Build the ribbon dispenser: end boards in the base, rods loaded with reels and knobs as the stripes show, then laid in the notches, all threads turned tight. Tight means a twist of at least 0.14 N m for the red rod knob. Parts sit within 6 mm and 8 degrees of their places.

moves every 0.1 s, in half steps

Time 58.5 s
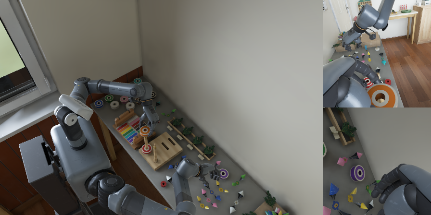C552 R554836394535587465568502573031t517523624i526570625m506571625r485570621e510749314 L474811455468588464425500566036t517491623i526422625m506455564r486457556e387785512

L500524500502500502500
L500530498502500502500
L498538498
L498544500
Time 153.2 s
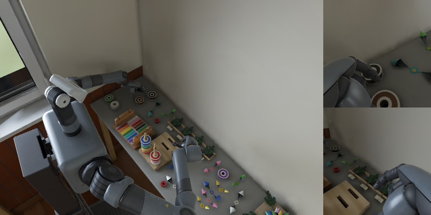C552 R521817430460589520553505584048t517502624i527590625m506543574r487540567e510744316 L458860558518593469412501452048t516498624i528410625m506456575r487460566e377773503

R561512483498538498500
R563512483499538496500
R563512485499538496500
R561512485498538498500
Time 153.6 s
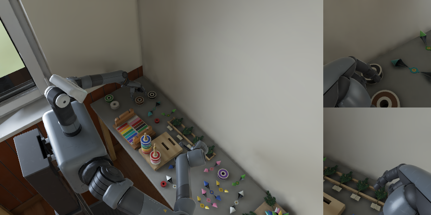C552 R535819427469590529575505566048t517502624i527590625m506543574r487540567e508749313 L458860558518593469412501452048t516498624i528410625m506456575r487460566e377773503

R561512485498538498500
R563512485498538498500
R561514485498538498500
R557512486499536496500e497522510
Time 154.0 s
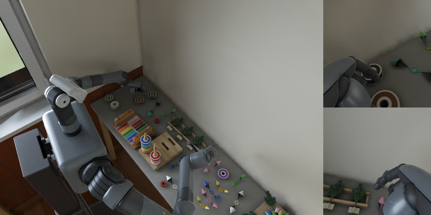C552 R549822424479591535591505541048t517502624i527590625m506543574r487540567e506755313 L458860558518593469412501452048t516498624i528410625m506456575r487460566e377773503

R548510489499530496500e498518512
R538508492498524498500
R519504495498514500500
R507500497
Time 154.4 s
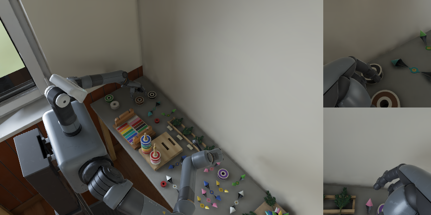C552 R556824422485592536596505527048t517502624i527590625m506543574r487540567e505758316 L458860558518593469412501452048t516498624i528410625m506456575r487460566e377773503

R500498500500500498500
hold
hold
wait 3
R498502502
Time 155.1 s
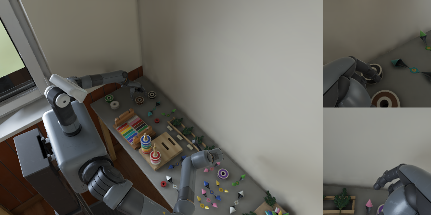C552 R556823422486592536596504527048t517502624i527590625m506543574r487540567e505759315 L458860558518593469412501452048t516498624i528410625m506456575r487460566e377773503

hold
R500500500
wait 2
L500508498
L500516498t500497500i500501500
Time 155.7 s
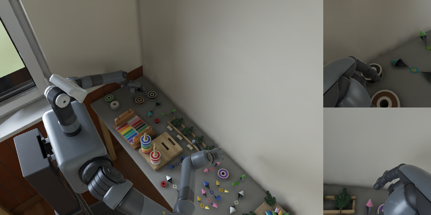C552 R556824423486592536596504527048t517502624i527590625m506543574r487540567e505759316 L458860558518593469412501452048t516498624i528410625m506456575r487460566e378773503

L500524500t501495500i500503500
L500526502t500495500
L500524500t500496500i500503500
L500518500t500496500i500503500
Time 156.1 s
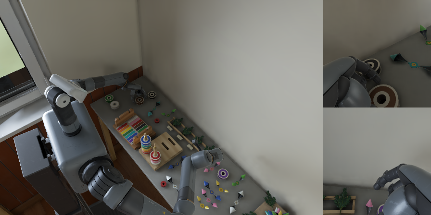C552 R556824423486592536596504527048t517502624i527590625m506543574r487540567e505759316 L458866558518593469412501452042t517493624i527413625m506456575r487460566e382776502

L498512500t500496500i500503500
Li500504500
Lt500497500
Li500504500
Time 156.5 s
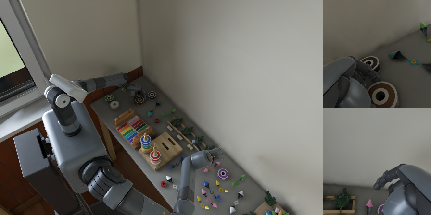C552 R556824423486592536596504527048t517502624i527590625m506543574r487540567e505759316 L458867558518593469412501452037t517490624i527416625m506456575r487460566e383777501

Lt500502500i500499500
Lt500495500i499506499m500500499r500500499
L500496500t501486499i499513498m500500497r500500497
L500476500t501480498i498519497e478482511
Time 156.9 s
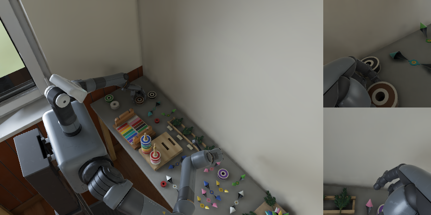C552 R556824423486592536596504527048t517502624i527590625m506543574r487540567e505759316 L458866558518593469412501452034t516488624i527419625m506456573r487460564e383777501

L503452496500502500500m500500497r500500497
L513434482500508500500t502479497i498520497m500500497r500500497
L525424467500516500500t503479497m500500497r500500497
L538430451498524500500t504480497m500500497r500500497
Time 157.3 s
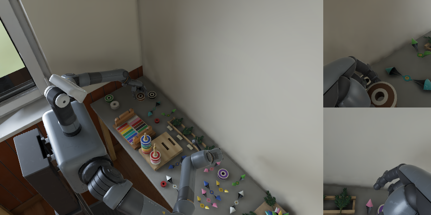C552 R556823423486592536596504527048t517502624i527590625m506543574r487540567e505759316 L460854554516594468409501458033t514487623i527419625m506456569r487460561e374769505

L548438439498528500500m500500497r500500497
L555442433500532500500
L557444434500532500500m500500497r500499498
L557444432498532500500
